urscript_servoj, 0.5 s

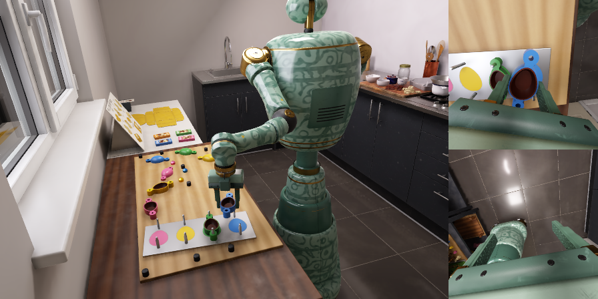R joints 22 10 -3 99 118 163 111, 434 -279 104, 0 0 -100, 0 -100 0, 110. L joints -52 -8 104 82 92 -113 84, -350 488 98, 0 0 -100, -38 -93 0, 52. Torso joints 452. Base. Camera -1219 704 695, 89 -22 -40, -27 -96 -6
servoj([0.3870, 0.1805, -0.0490, 1.7329, 2.0657, 2.8523, 1.9411]) # right
rq_move(0) # right
servoj([-0.9135, -0.1345, 1.8199, 1.4314, 1.6009, -1.9808, 1.4696]) # left
rq_move(135) # left
set_torso([0.452])
set_base([0.000, 0.000, 0.0000])

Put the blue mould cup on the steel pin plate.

servoj([-0.9154, -0.1512, 1.8470, 1.3480, 1.5632, -1.9307, 1.6260]) # left
rq_move(145) # left
